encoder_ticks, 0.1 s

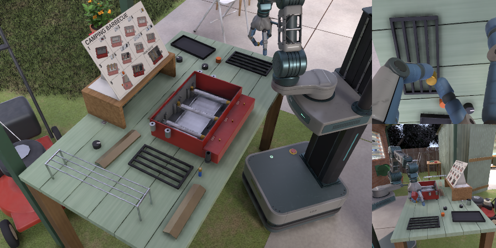R joints 11 87 22 99 2 59 -94, 159 -420 189, -1 0 -100, 99 -10 -1, 10, tips 0 -15 157, 98 0 156, 0 14 157, -98 0 155. Torso joints 585. Base. Camera 951 957 1167, -19 -67 -72, -96 28 -1
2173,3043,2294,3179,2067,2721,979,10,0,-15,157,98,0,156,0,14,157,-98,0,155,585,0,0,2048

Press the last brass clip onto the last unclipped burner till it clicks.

2172,3044,2294,3180,2067,2720,981,0,0,-10,155,98,0,156,0,5,153,-98,0,155,585,1,0,2051
